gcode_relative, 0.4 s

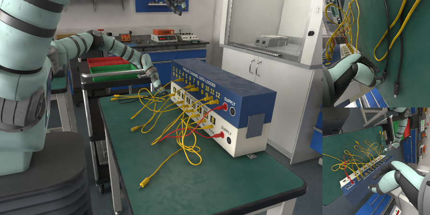R 503 -98 452, 45 -38 -80, 0 90 -43, 9, tips 13 24 104, 13 54 105, 5 37 63. L 647 410 27, 66 4 -75, 18 96 21, 8, tips 12 -24 105, 13 -54 105, 5 -36 62. Base. Camera 218 -733 458, 31 87 -39, 94 -34 -1

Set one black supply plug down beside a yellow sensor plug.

T1 G91 G1 X0.0 Y0.0 Z0.0 A0.0 B0.0 C0.0 S8.8
T2 G91 G1 X0.3 Y2.7 Z-12.7 A0.0 B0.0 C0.0 S8.1
